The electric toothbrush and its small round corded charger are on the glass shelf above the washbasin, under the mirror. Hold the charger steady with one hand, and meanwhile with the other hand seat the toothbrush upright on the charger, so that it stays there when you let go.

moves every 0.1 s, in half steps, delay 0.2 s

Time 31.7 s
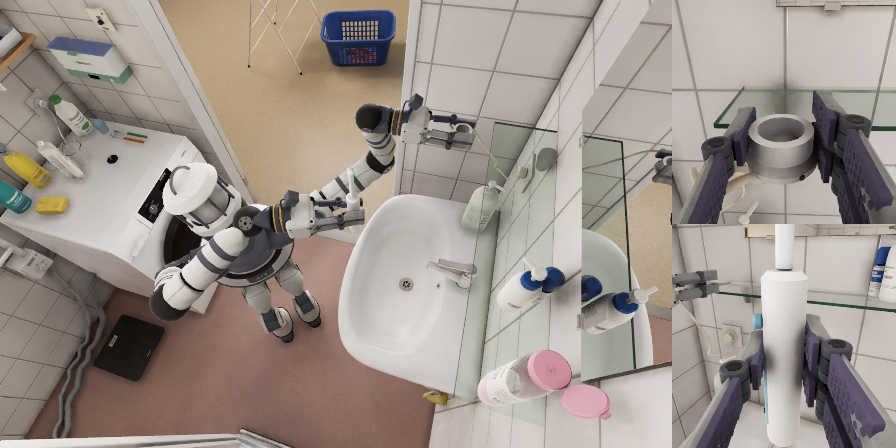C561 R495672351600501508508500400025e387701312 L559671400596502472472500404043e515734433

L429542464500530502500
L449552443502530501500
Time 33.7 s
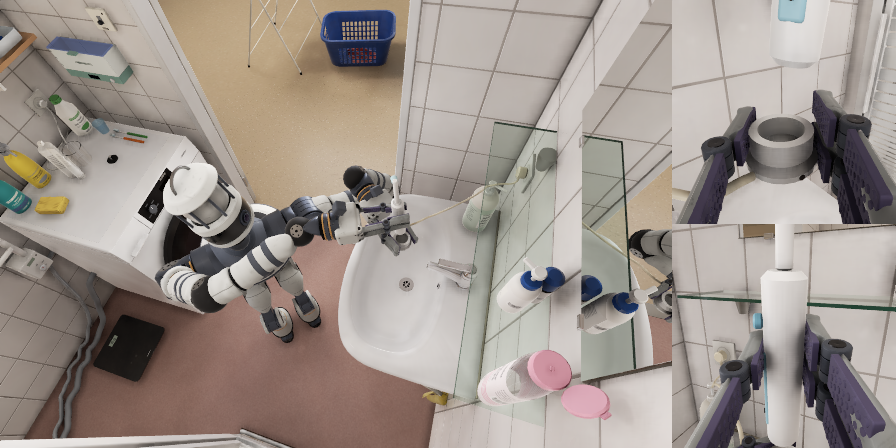C561 R521684353599489508508500400025e406712320 L524714351550503413413500450043e520769427

R502518500
hold
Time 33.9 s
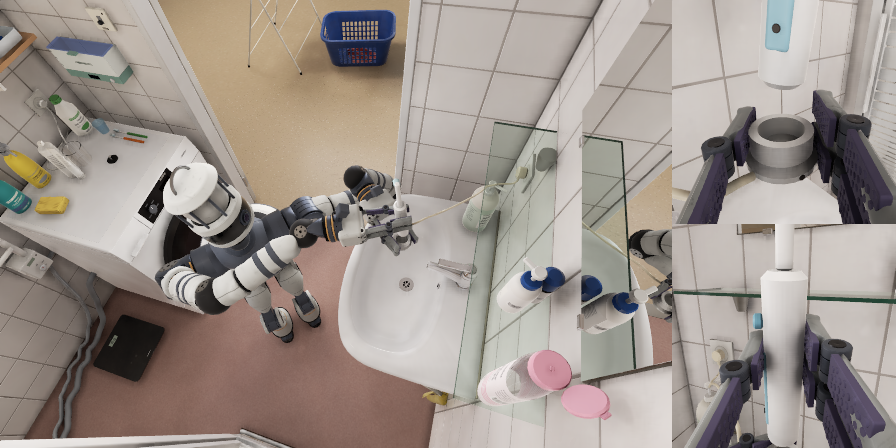C561 R521686353599489508508500400025e407713319 L524714351550503413413500450043e520769427

L498500500
hold
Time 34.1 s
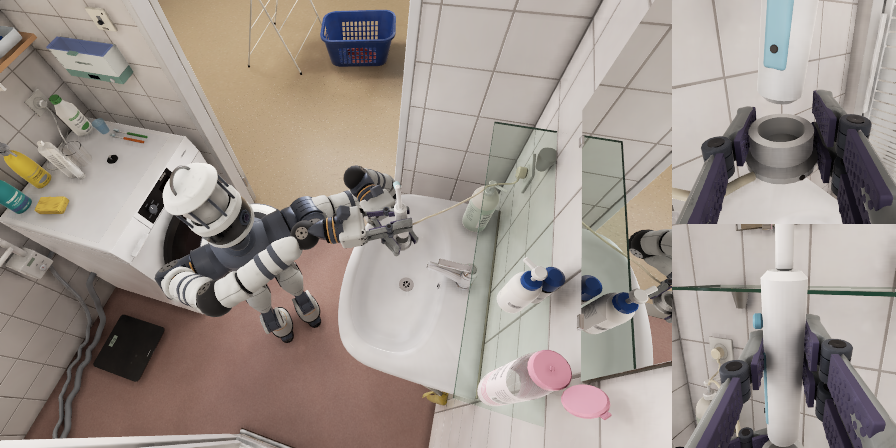C561 R522688353599489508508500400025e408714318 L524714351550503413413500450043e520769427

hold
hold
hold
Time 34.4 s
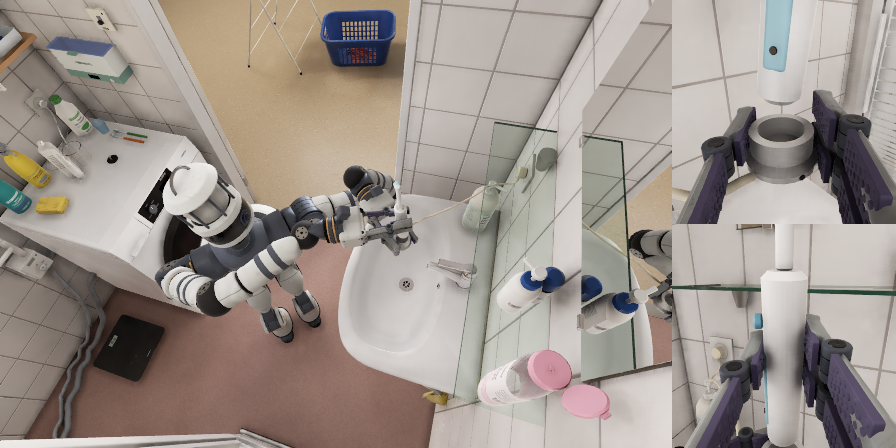C561 R522688353599489508508500400025e408714318 L524714351550502413413500450043e520770427

R500502500
R498508500
R498512500
R498510499
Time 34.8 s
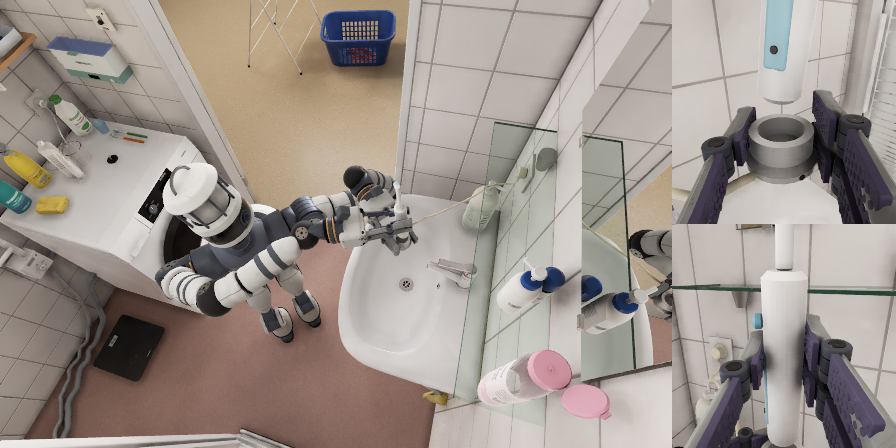C561 R522688353599489508508500400025e408714318 L524714351550502413413500450043e520770427

R500510500498500500500
R500512500
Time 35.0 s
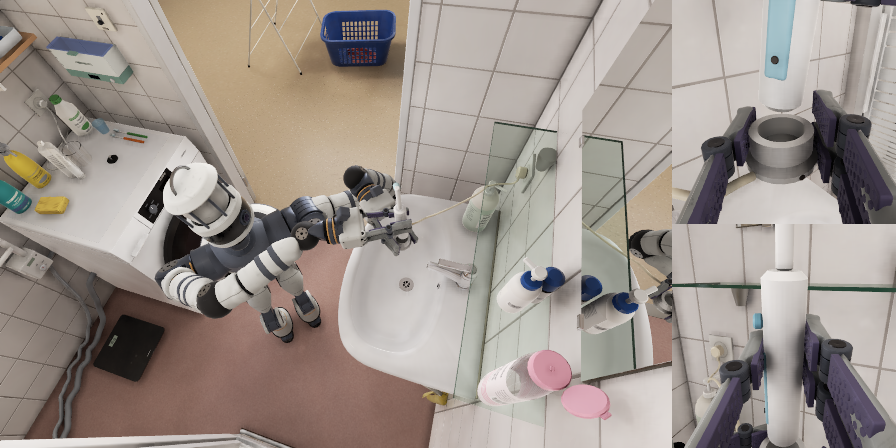C561 R522689353599489508508500400025e408715317 L524714351550503413413500450043e520770427

R498512500
R498510500
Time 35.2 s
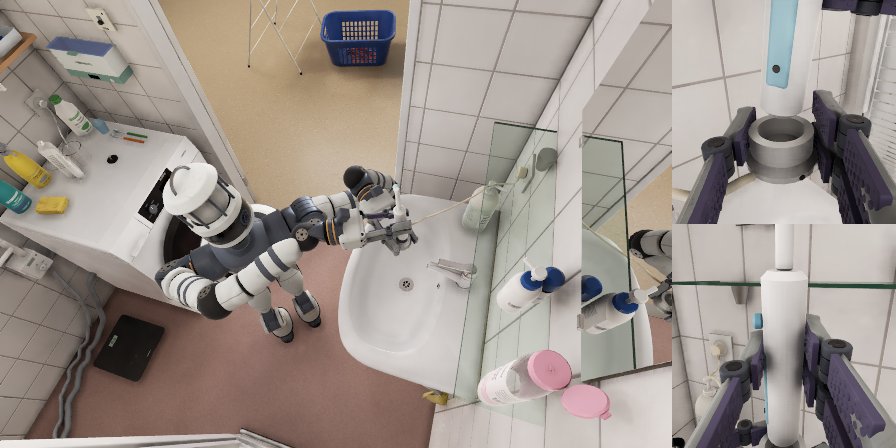C561 R522690353599489508508500400025e408716316 L524714351550503413413500450043e520770427

R500508500
R500508500
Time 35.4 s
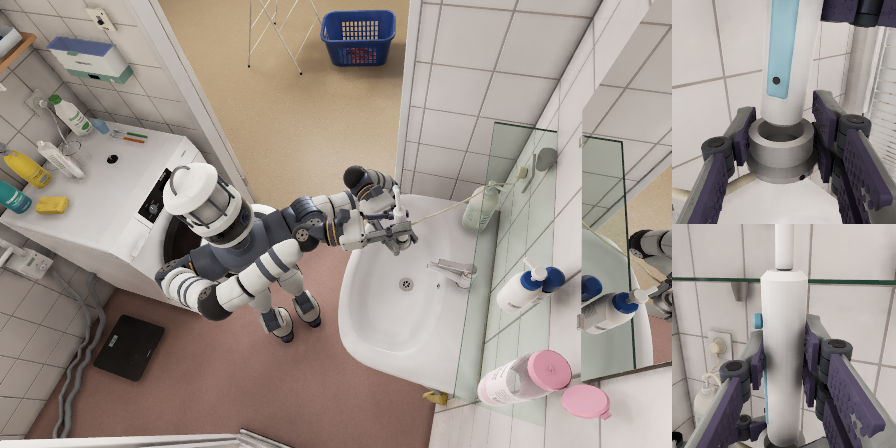C561 R521692353599489508508500400025e408717315 L524714351550503413413500450043e520770427

R500506500
R500506500500500502500
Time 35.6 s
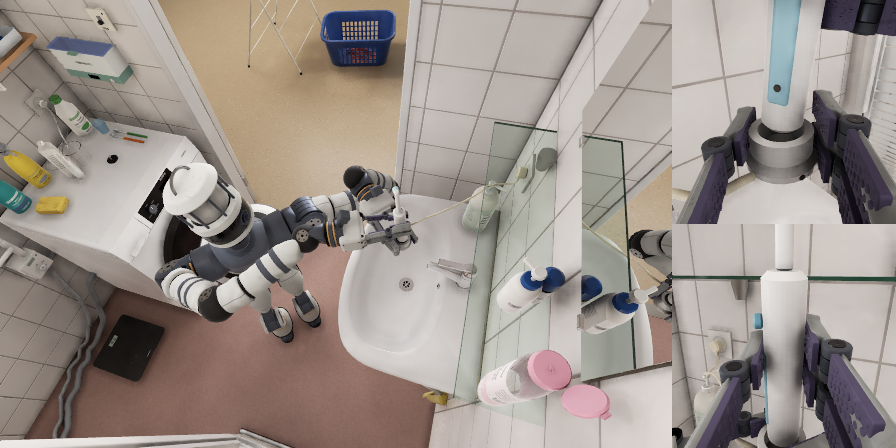C561 R521692353599489508508500400025e408717315 L524714351550503413413500450043e520770427

R504510501500500506500 L500498500500500500500
R506510500499500511500
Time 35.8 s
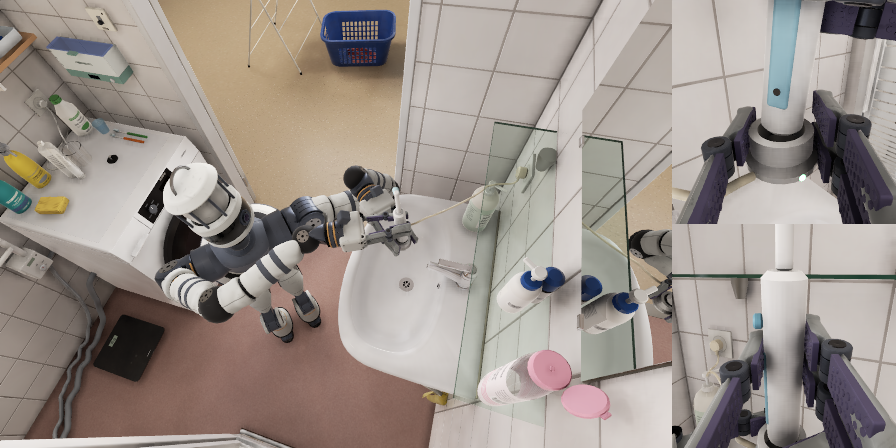C561 R521693353599489508508500400025e408718315 L524714351550503413413500450043e520770427

R508508500499500513500
R506506500499500513500
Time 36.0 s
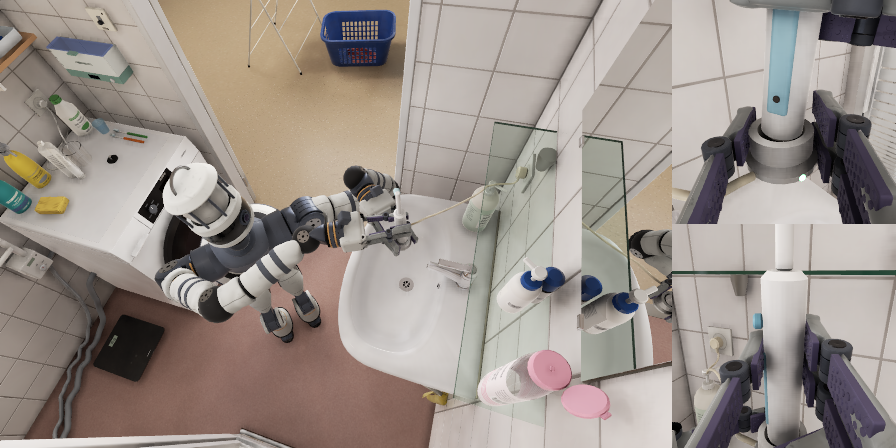C561 R522694353599491508508500400025e408717315 L524714351550503413413500450043e520769427

R504508501499500511500
R502508500500500506500
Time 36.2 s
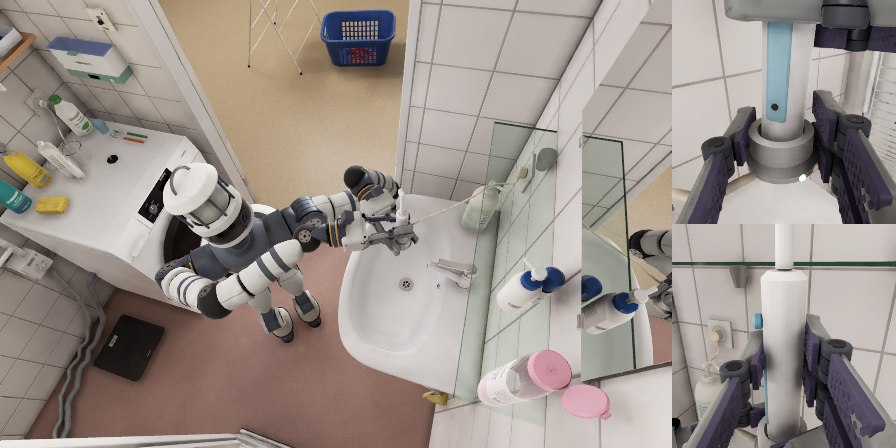C561 R523695353600496508508500400025e408715317 L524714351550503413413500450043e520769427

R501506498
R502504500500500502500
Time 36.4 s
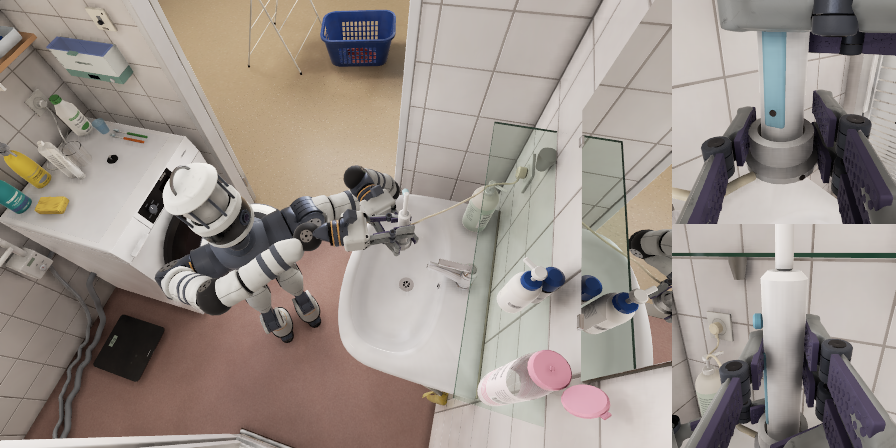C561 R524696353600500508508500400025e408714319 L524714351550503413413500450043e520769427

L498496500
R498500500500500500500 L500500500
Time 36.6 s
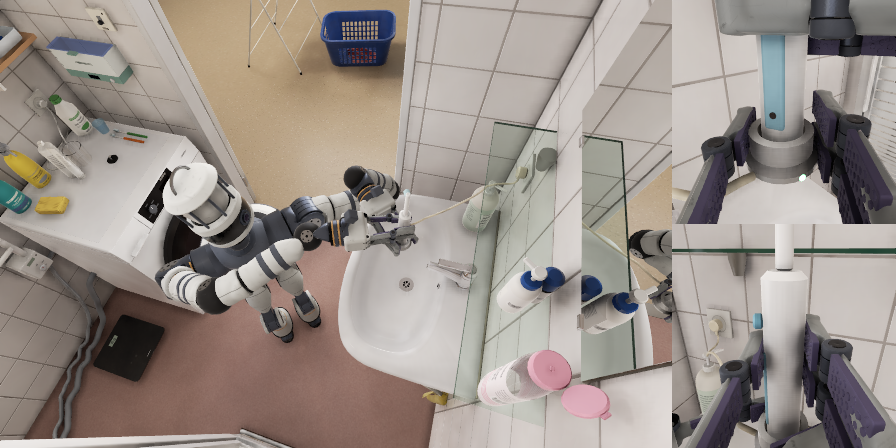C561 R524696353600501508508500400025e408713319 L524714351550503413413500450043e520770427

hold
R500500498
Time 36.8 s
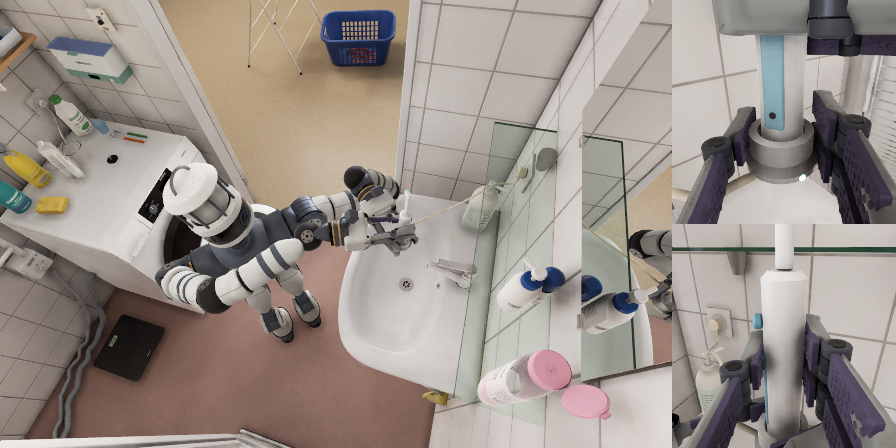C561 R524696353600501509509500400025e408713320 L524714351550503413413500450043e520769427

hold
hold
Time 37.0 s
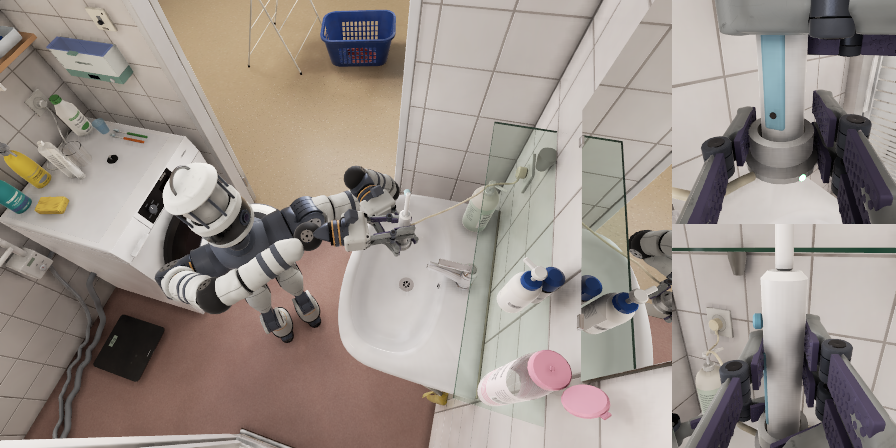C561 R524697353600501508508500400025e408714319 L524714351550503413413500450043e520770427

hold
R498500500500500500529
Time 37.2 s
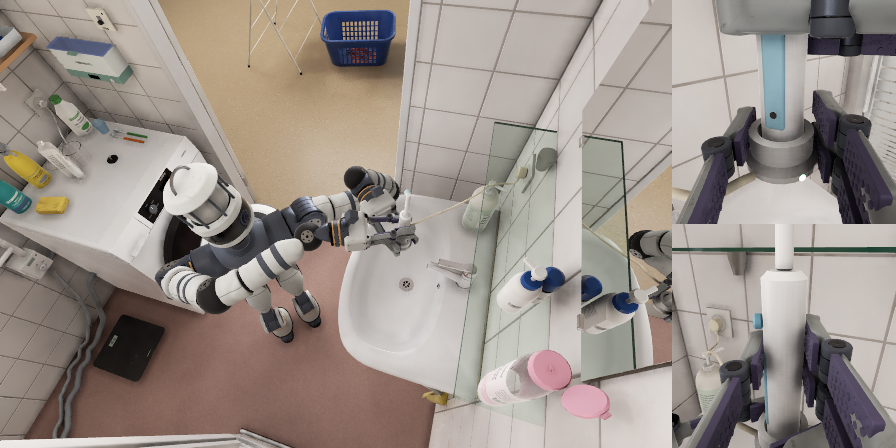C561 R524697353600501509509500400025e408714319 L524714351550503413413500450043e520770427

hold
hold
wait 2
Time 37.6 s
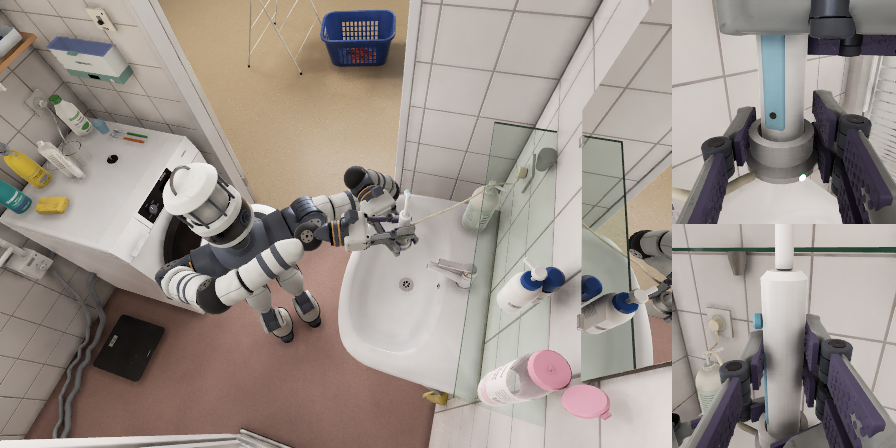C561 R524697353600501509509500400026e408714319 L524714351550503413413500450043e520770427

L498498500
hold
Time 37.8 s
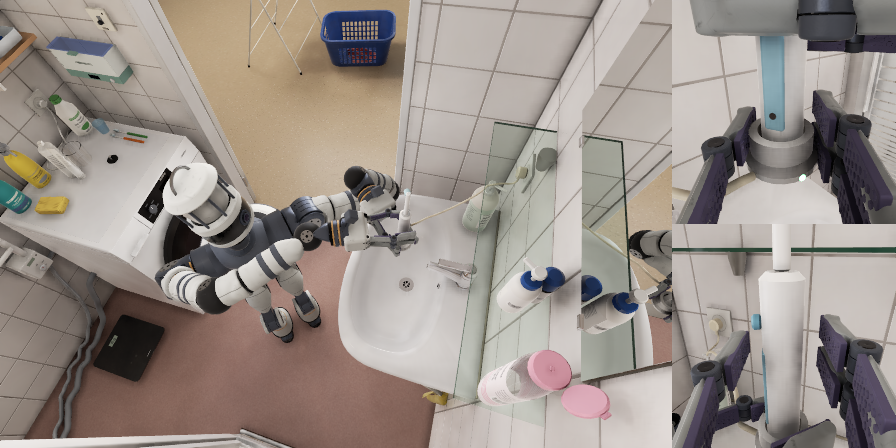C561 R524697353600501509509500400054e408714319 L524714351550503413413500450043e520770427

hold
R493500498
R477500498
R456498497
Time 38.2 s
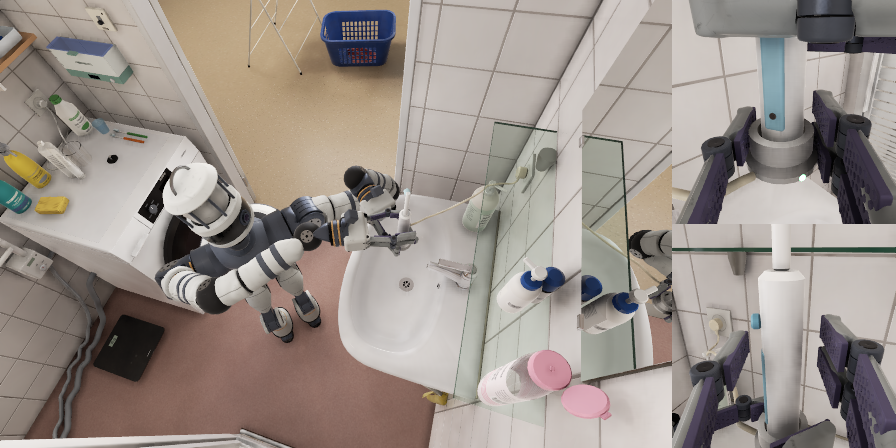C561 R524697353600501509509500400054e408713319 L524714351550503413413500450043e520770427

R439498497
R431500495500500500500 L500494502500498500500
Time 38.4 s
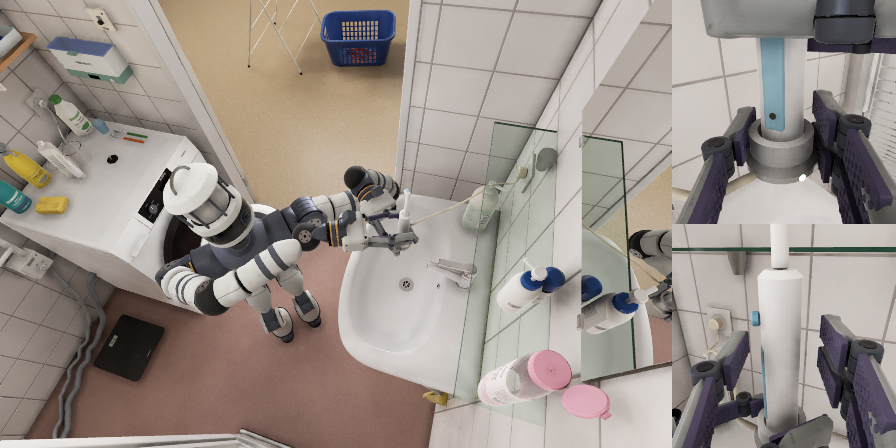C561 R522697353600501508508500400054e406713317 L524714351549503413413500450043e520770427

R428500493 L507480513500494500500
R427500496 L516464525500488500500
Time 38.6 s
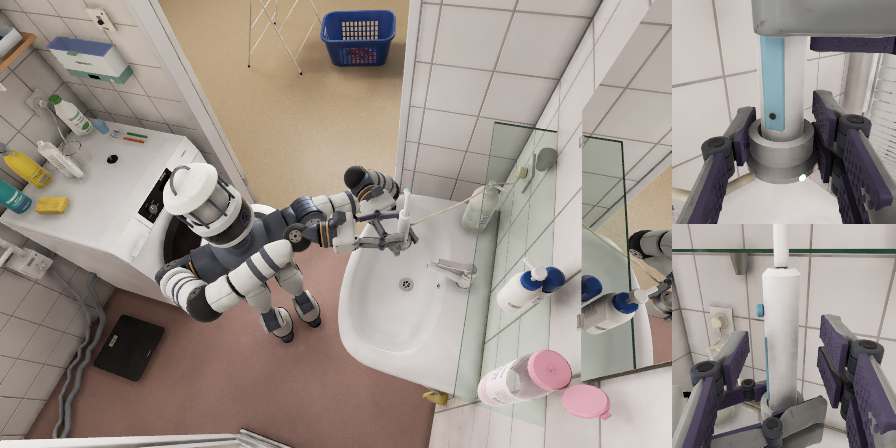C561 R515696352600501508508500400054e402712313 L524714351549503413413500451043e520770427

R427500496 L521448534500484500500
R433500494 L524440539500482500500
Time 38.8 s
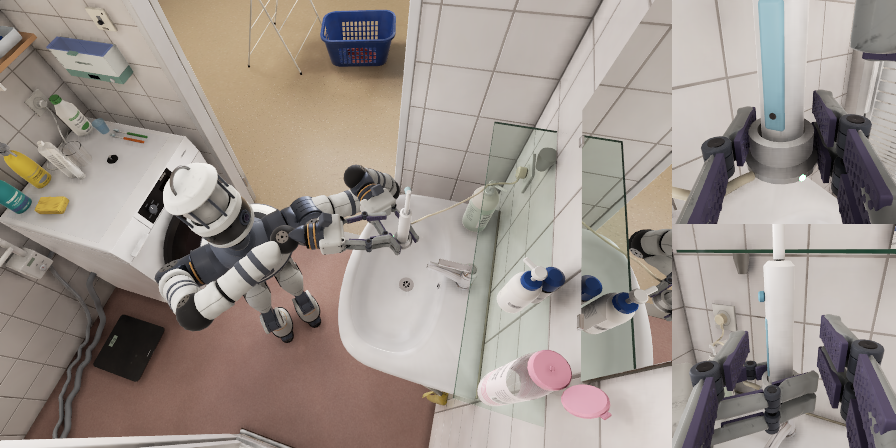C561 R508696351600500508508500400054e397711308 L525713352551503414414500449043e520768427

R443498496 L527436541500482500500
R458500498 L529438542500480500500
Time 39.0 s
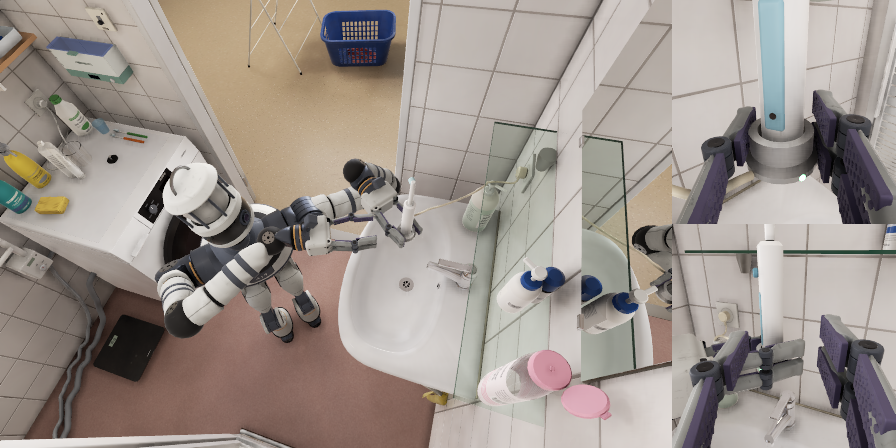C561 R498696351600500508508500400054e389710302 L528706357557503418418500443043e520760429

R471500499 L527438543500480498500
R482500500 L527436543500480498500
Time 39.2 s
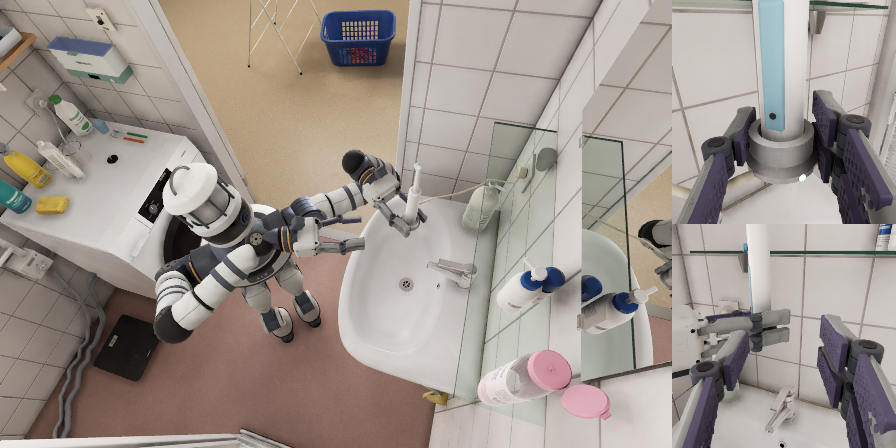C561 R493696350600500508508500400054e387710301 L530701360560504420420500440043e520757430

R492500500 L527438543500480498500
R498500500 L528440545498478499500
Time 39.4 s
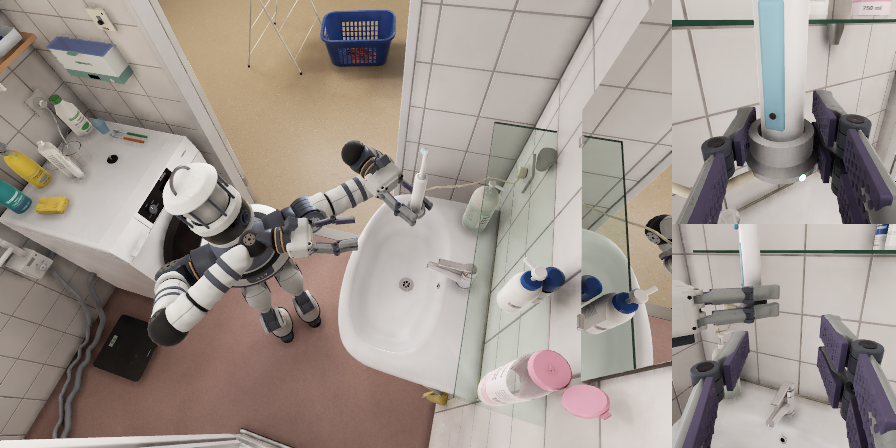C561 R489696350600500508508500400054e383709300 L534693366567504426426500433043e518748432

L531442548498476499500
L532448554500474498500
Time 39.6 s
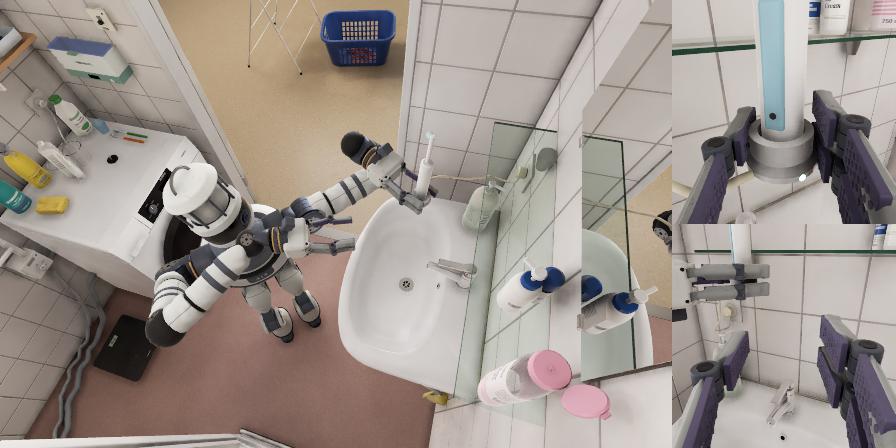C561 R489696350600500508508500400054e383709300 L536688369571504429429501429043e518745433

L535456559500472498500
L538464563500470498500
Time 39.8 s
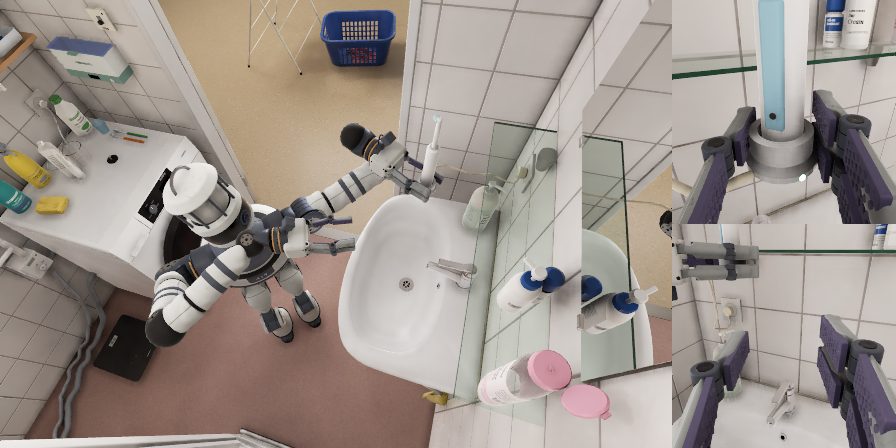C561 R489696350600501508508500400054e383709300 L539682374576504435435500424043e516741433

L541472564500468500500
L541474564500466500500
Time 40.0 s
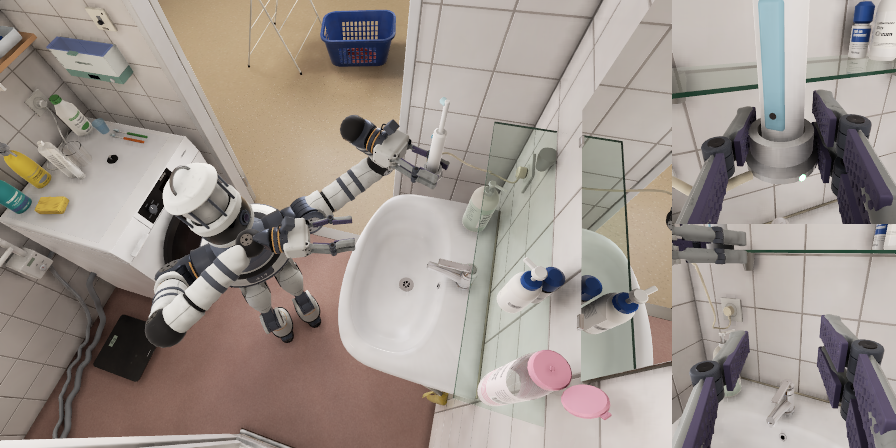C561 R489696350600501508508500400054e383709300 L543678380582503443443501418043e515737434

L541474566500466498500
L543474564500466498500
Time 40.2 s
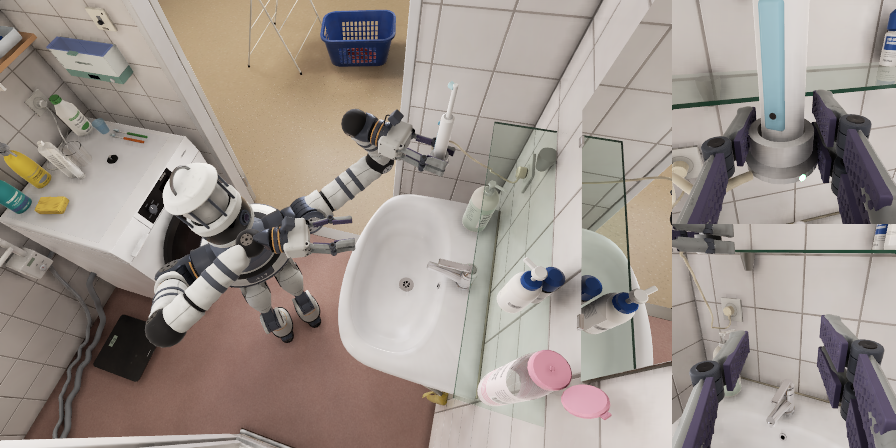C561 R489696350600501508508500400054e383709300 L548674388589504454454501411043e514734434

L549478558500468498500
L559482547500468500500
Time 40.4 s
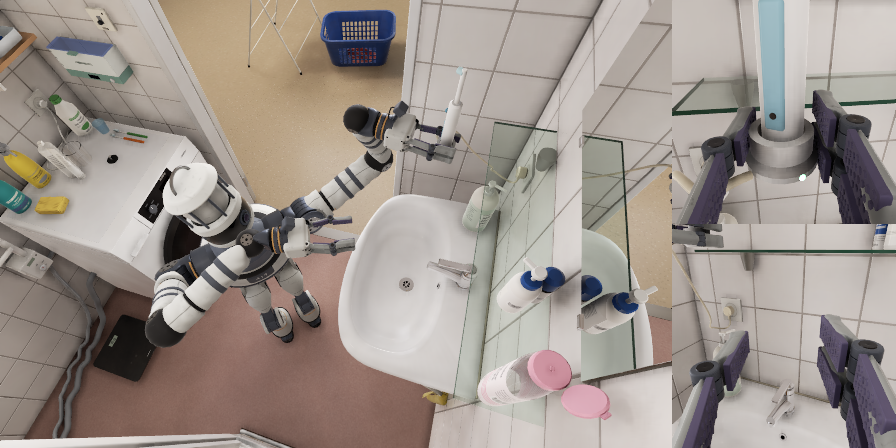C561 R489696350600501508508500400054e383709300 L552672394593504462462501407043e513733434

L568488533500472498500
L573494519500476498500
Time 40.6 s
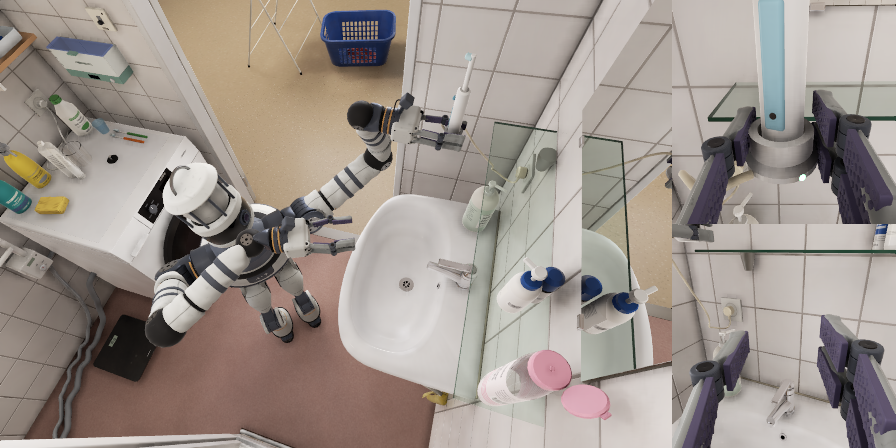C561 R489696350600501508508500400054e383709300 L557670400596504473473500404043e513732434

L577498510500478498500
L577500503501480498500
